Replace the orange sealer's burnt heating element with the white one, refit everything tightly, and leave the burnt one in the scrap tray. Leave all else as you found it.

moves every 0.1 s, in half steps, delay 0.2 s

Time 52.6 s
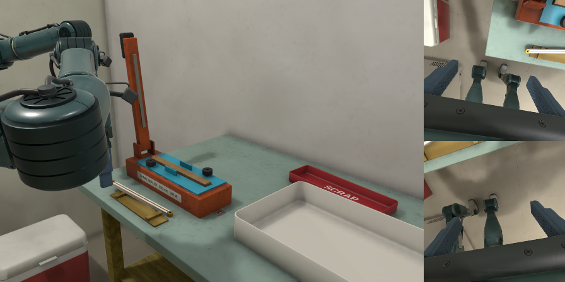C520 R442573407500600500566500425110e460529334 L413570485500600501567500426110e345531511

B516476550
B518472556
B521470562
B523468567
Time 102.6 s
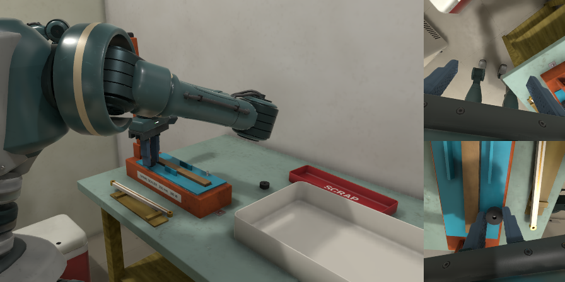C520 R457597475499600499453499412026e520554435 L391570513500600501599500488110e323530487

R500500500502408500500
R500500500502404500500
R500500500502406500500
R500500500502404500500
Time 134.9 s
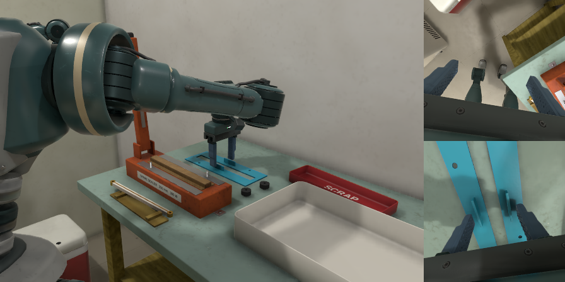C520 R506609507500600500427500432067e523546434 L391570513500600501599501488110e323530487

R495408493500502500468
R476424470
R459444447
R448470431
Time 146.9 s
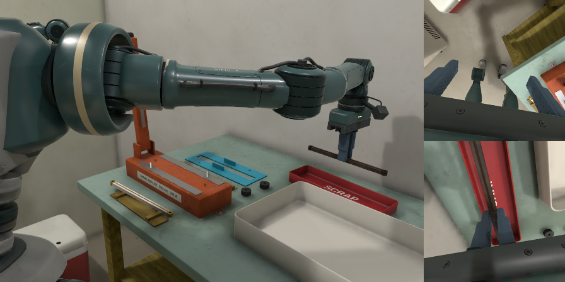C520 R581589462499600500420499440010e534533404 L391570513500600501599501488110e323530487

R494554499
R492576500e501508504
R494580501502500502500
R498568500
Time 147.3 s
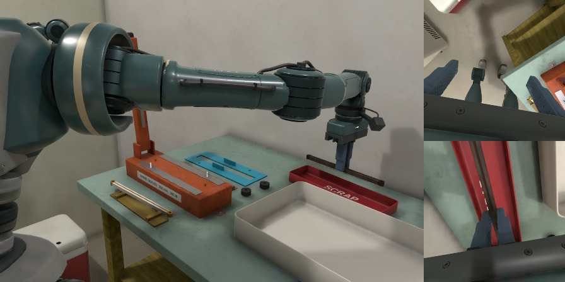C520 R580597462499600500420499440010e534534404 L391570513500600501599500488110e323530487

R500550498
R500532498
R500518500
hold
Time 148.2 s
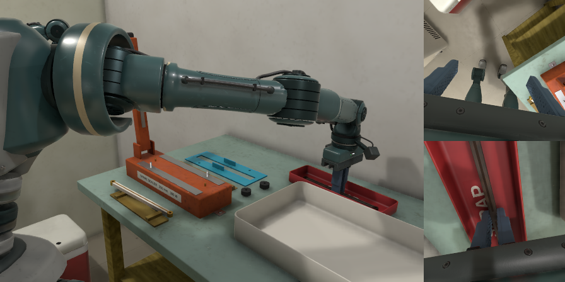C520 R580612462499600501420500440010e533538406 L391570513500600501599500488110e323530487

hold
hold
hold
R500480500
R500458500
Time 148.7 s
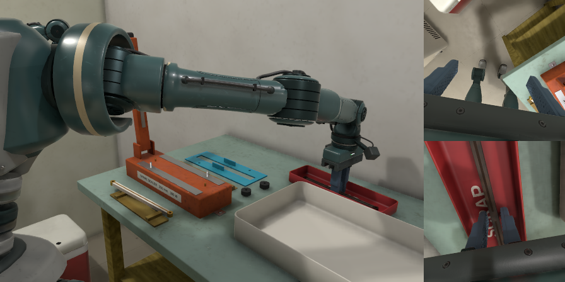C520 R580612462499600501421500439020e533538406 L391570513500600501599500488110e323530487

R500434500
R496420501
R476418501
R451428501498498498519
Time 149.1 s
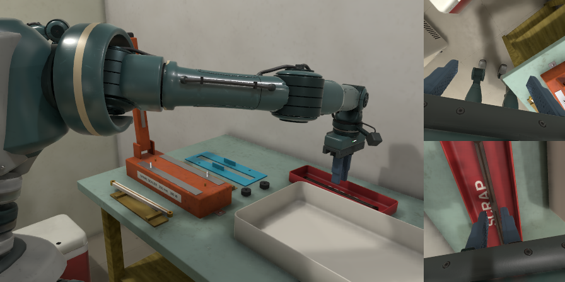C520 R580601462499600501421500439020e534535404 L391570513500600501599501488110e323530487

R425456501500496498500
R404486501500496500500
R396500500500496502500
R396504502500494502500
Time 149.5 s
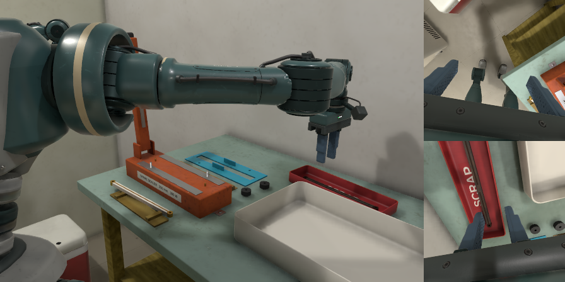C520 R567589462500600501422501437038e534529395 L391570513500600501599501488110e323530487

R394504502500494502500
R396504502500494502500
R396504502
R394502500500496502500
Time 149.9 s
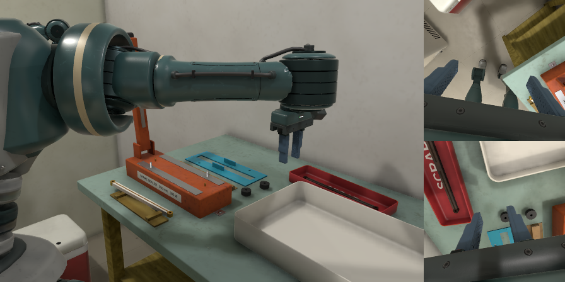C520 R544589462500600501425501434039e534525388 L391570513500600501599501488110e323530487

R396502500500494502500
R396504502500494502500
R398504502498494502500
R396502502498494502500
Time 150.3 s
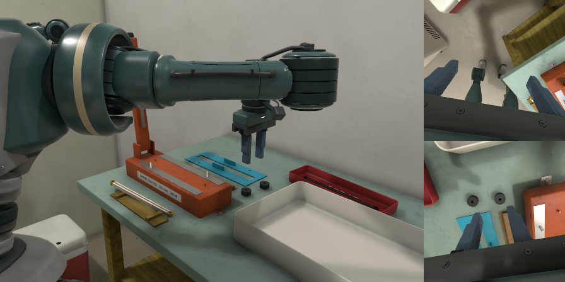C520 R521589462500600501427501431039e534525388 L391570513500600501599501488110e323530487

R398500502500494500500
R396502502500494500500
R398502502500496502500e501524559
R398502502500496502500e495528568
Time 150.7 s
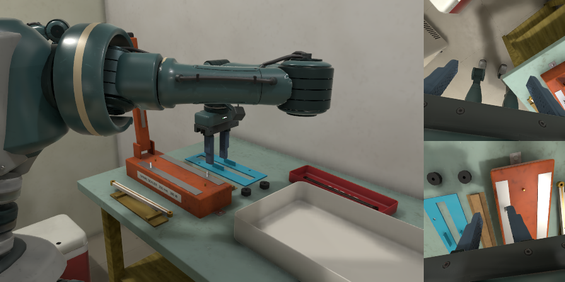C520 R501590463500600500430500429039e534529395 L391570513500600501599501488110e323530487

R398500502500494500500e491532579
R396502500500494500500
R396502502500494500500
R398502502500496502500
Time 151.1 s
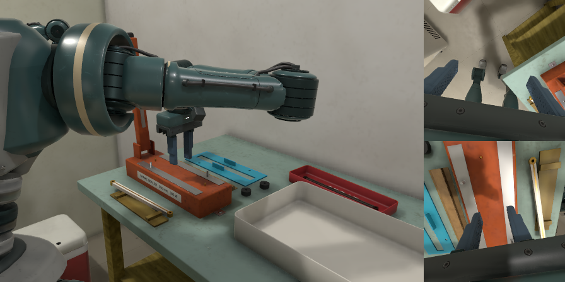C520 R476590463500600500433500425039e533536410 L391570513499600501599501488110e323530487

R398502502500496502500
R402502501500494500500
R409502502
R425500501500496502500
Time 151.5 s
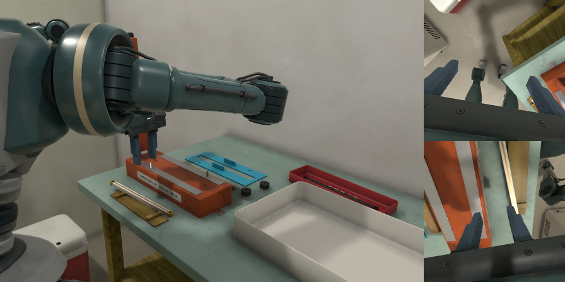C520 R453591463500600501436500423039e524544432 L391570513499600501599501488110e323530487

R455500501
hold
R500500500
hold
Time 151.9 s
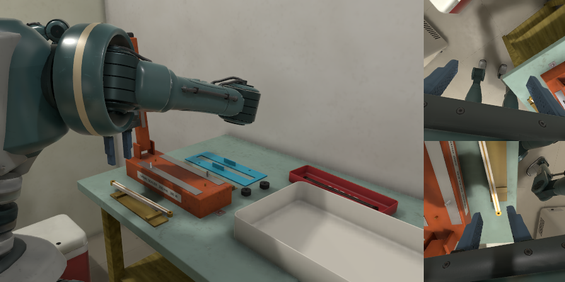C520 R440591463500600501438500421039e513550448 L391570513500600501599501488110e323530487

R502502500500500500484
R504514497503500506500
R507530493506500511500
R510546488511500516500
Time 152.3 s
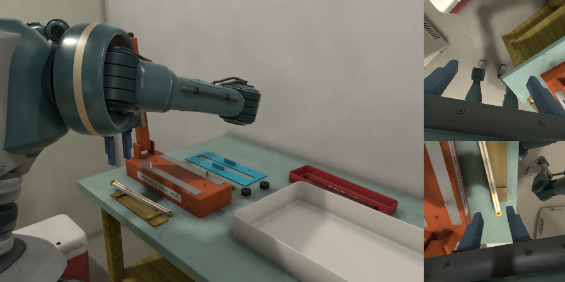C520 R440591463499600501438500421032e513550447 L391570513500600501599500488110e323530487

R512556487514500520500
R509556492509500515500
R504550497505500507500
R498538500
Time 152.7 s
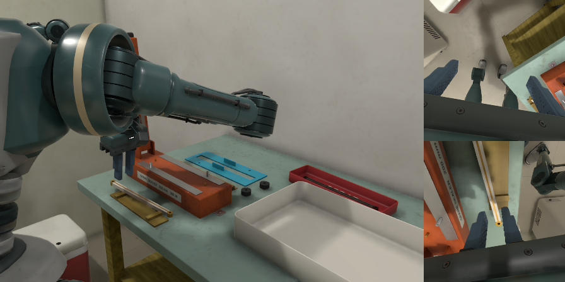C520 R442602461487599509438499421023e520553435 L391570513500600501599500488110e323531487

R498524500
R500514500
hold
hold
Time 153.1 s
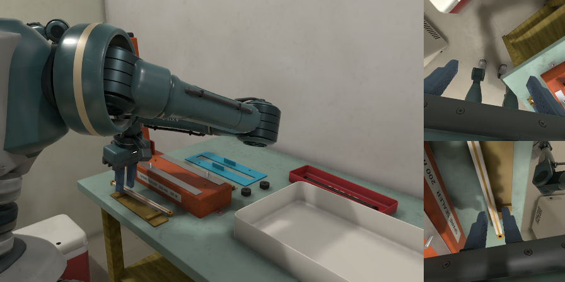C520 R442610461485598511438499421023e521556430 L391570513500600501599500488110e323531487

R500498500500500500483
hold
R500500500
hold
hold
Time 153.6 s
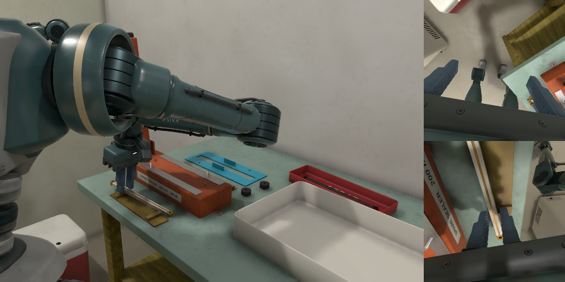C520 R442610461485598511438499421015e521556430 L391570513500600501599500488110e323531487

hold
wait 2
R500494500495500495500
R500482500492500491500
R500456502494500491500
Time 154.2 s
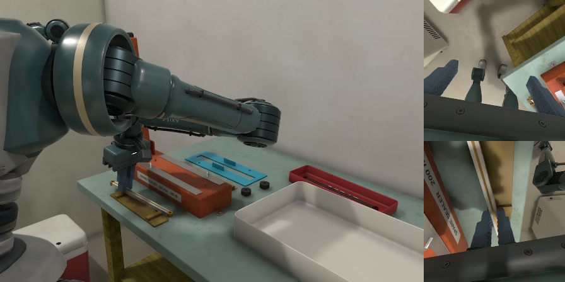C520 R442610461486598510438499421010e521556430 L391570513500600501599501488110e323531487

R502430502495500493500e494468534
R507416503e499458527
R516416511500502498500e507456513
R543444530500508498500
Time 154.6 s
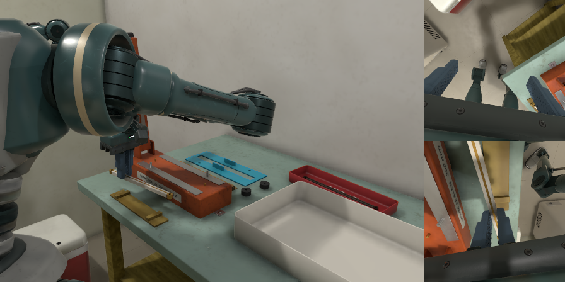C520 R442600461491599506438499422010e519553437 L391570513500600501599501488110e323530487

R569476548500514498500
R580494556500516500500
R579502558500514500500
R567518550500512500500
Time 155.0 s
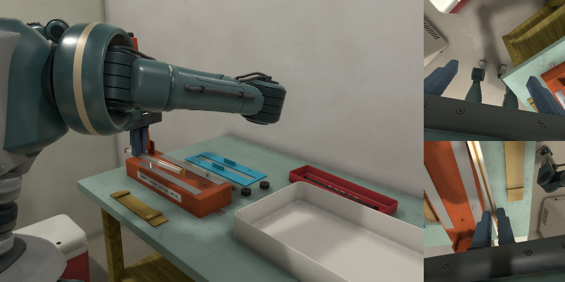C520 R453587469492600506433499426010e524545434 L391570513500600501599500488110e323530487

R552534537500510500500
R528542519
R507538505
R500522500
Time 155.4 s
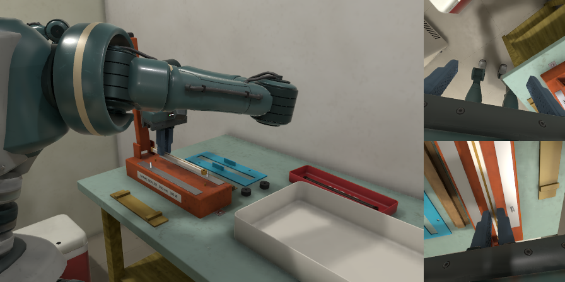C520 R466591478492599506427498432010e528543426 L391570513500600501599500488110e323530487

hold
hold
hold
R498504500
R498508500
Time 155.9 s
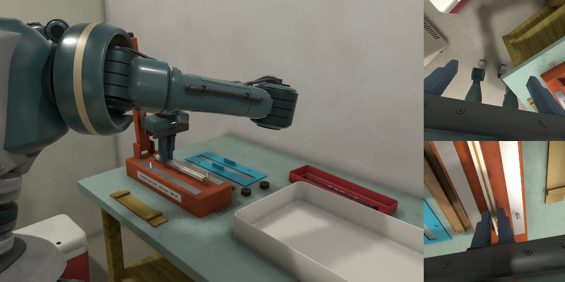C520 R467597478492599506427499432010e528545425 L391570513500600501599501488110e323530487

R500510498
R500510498
R500510500
R500510500
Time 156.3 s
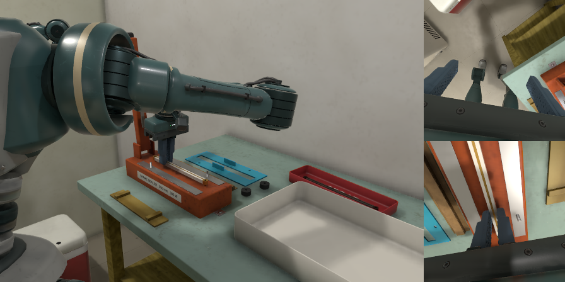C520 R467598478492599506427499432010e528545425 L391570513500600501599500488110e323530487

hold
hold
R500504500500500500513
hold
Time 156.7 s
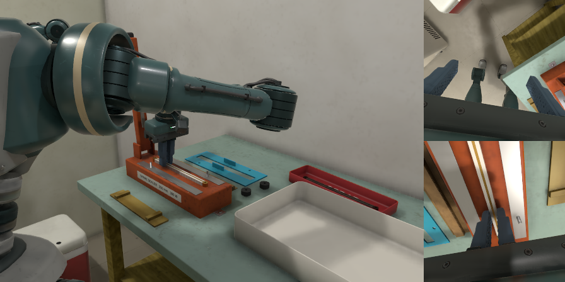C520 R467600478492599507427499432010e527546425 L391570513500600501599500488110e323530487

hold
hold
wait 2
R500484500
R500466502
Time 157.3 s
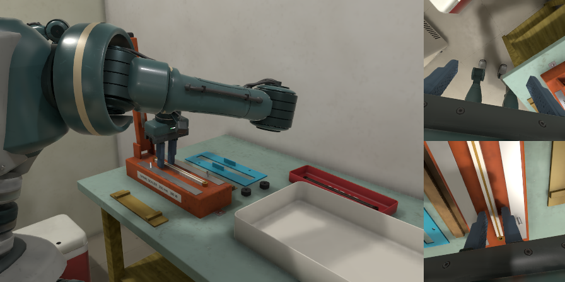C520 R467600478492599507427499432023e527546425 L391570513500600501599500488110e323530487

R506450509498500498500
R512446518497500496520
R525468544497500494500
R538492568495500495500
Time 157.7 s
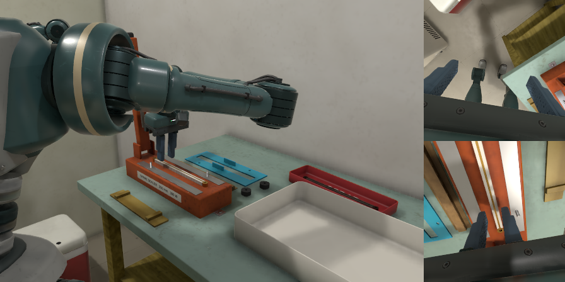C520 R467593479493600506427499432023e527544426 L391570513500600501599501488110e323530487

R544504579493500493500
R543506573493500493500
R534506559495500495500
R525504542497500494500
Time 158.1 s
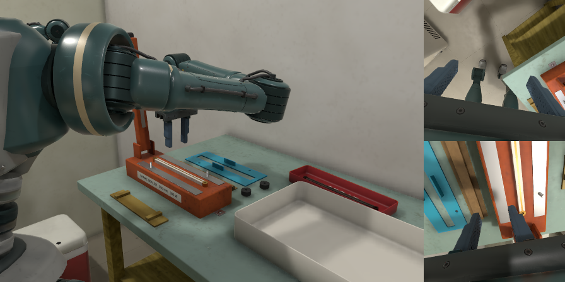C520 R474589492496600502427499432043e524543433 L391570513500600501599501488110e323530487

R513502524
hold
hold
hold
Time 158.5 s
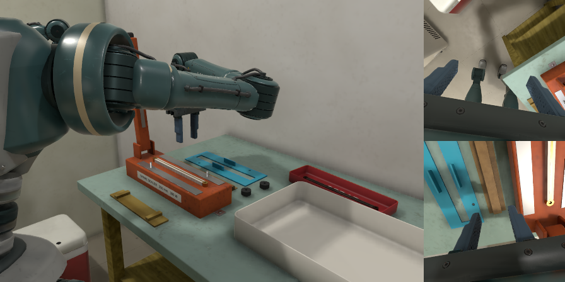C520 R480590502499600499427499432043e521543439 L391570513500600501599501488110e323530487

R503520495505500503488
R507542493507500505500e515506473
R510562488508500509500
R511574486510498510500
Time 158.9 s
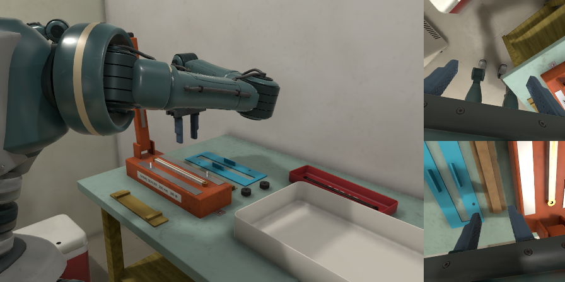C520 R480592501499600500427499432039e521544438 L391570513500600501599500488110e323530487

R508568488507500507500
R503554495
R500540500502500502500
R500528500
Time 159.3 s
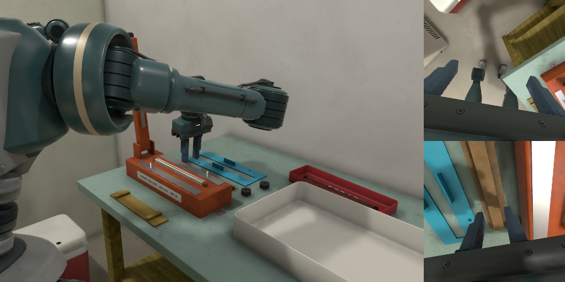C520 R482606499493600506427499432031e524547430 L391570513500600501599501488110e323530487

R502514498500500500500
hold
hold
R498500500500500500483
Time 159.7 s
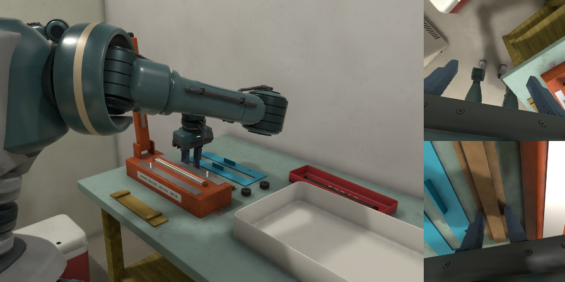C520 R483613499493599507427499432031e524550430 L391570513500600501599501488110e323530487

hold
hold
hold
hold
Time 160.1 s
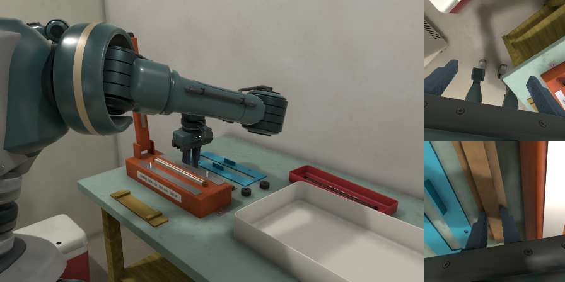C520 R482613499493599507427499432021e524550430 L391570513500600501599500488110e323530487

R500500500500500500493
hold
R500500500500500500504
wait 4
R500486500
R500470500
R500452500
R500438500
R502420500
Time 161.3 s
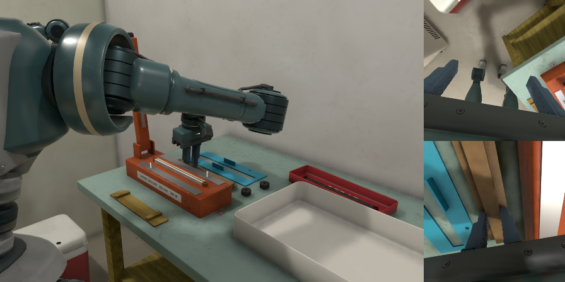C520 R482610499492599507427499432020e524549430 L391570513500600501599501488110e323530487

R499414494
R484430471
R466456443
R453478428
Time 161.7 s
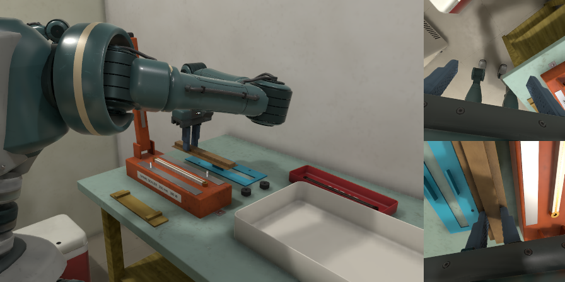C520 R482593498492599508427500432020e526543430 L391570513500600501599501488110e323530487

R445498427
R446518441
R455532460
R475540478
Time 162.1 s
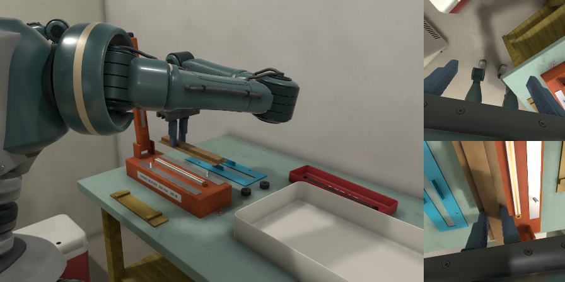C520 R473587484493599508427500432020e528541425 L391570513500600501599500488110e323530487

R493538493
R498524498
hold
hold
